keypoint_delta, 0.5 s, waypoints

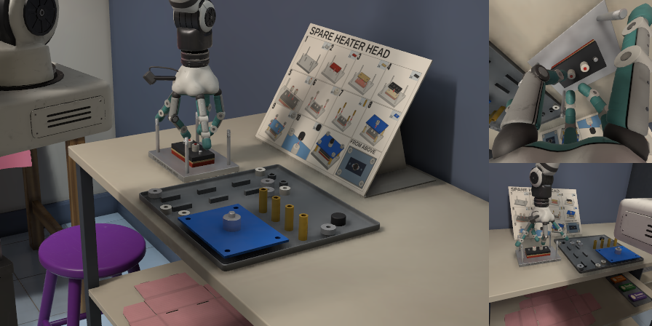R -99 565 1667, 0 100 0, 84 0 54, 28, tips 0 -22 146, 106 -35 135, 13 18 147, -13 17 146, -106 -35 135. Base. Camera 645, 0 36 93, 100 -1 0

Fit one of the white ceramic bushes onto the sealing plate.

R575464434507500487494500516t500500500i506498495m501501500r500501500l494497494 B500500500
